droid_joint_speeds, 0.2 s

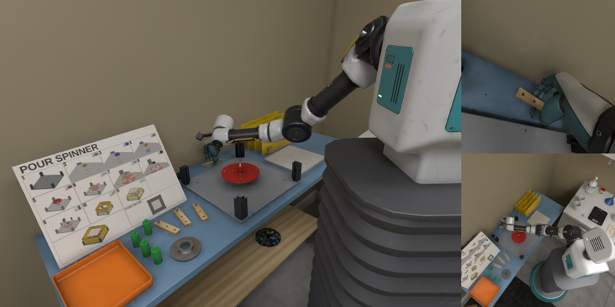R joints 26 30 49 0 -52 48, 487 -599 15, 0 1 -100, 56 -83 -1, 28, tips 15 25 124, 23 69 125, 6 69 125, -10 40 66, -22 39 60. Torso joints 442. Base. Camera 331 481 573, 6 -90 -44, -100 -4 -5

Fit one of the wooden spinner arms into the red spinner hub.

[0.01, 0.00, -0.01, 0.00, 0.00, 0.00, 0.71, 0.000, 0.011, 0.002, 0.001, -0.013, 0.000, 0.001, -0.013, 0.000, 0.000, 0.000, 0.000, 0.000, 0.000, 0.000, 0.000, 0.000, 0.000, 0.00]
